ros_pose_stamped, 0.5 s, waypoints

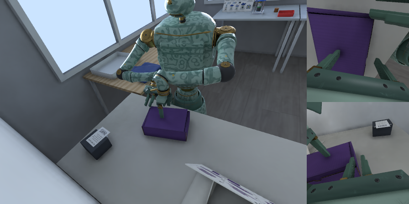R 470 -132 884, 93 -3 -36, -3 -100 0, 18. L 485 -15 877, 6 -1 -100, -100 3 -6, 100. Base. Camera 1076 256 1508, -66 -38 -65, -37 91 -15
right_pose: {position: {x: 0.4702, y: -0.1317, z: 0.8836}, orientation: {x: 0.826, y: -0.014, z: 0.564, w: 0.010}}
right_gripper: {position: 0.0178}
left_pose: {position: {x: 0.4849, y: -0.0149, z: 0.8771}, orientation: {x: -0.697, y: 0.716, z: -0.023, w: 0.020}}
left_gripper: {position: 0.0998}
base: {forward: 0.0000, left: 0.0000, turn_left: 0.000}

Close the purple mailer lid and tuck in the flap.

right_pose: {position: {x: 0.4638, y: -0.1214, z: 0.8716}, orientation: {x: 0.818, y: -0.012, z: 0.574, w: 0.005}}
right_gripper: {position: 0.0177}
left_pose: {position: {x: 0.4882, y: -0.0178, z: 0.8871}, orientation: {x: -0.697, y: 0.716, z: -0.029, w: 0.019}}
base: {forward: 0.0002, left: -0.0001, turn_left: 0.000}
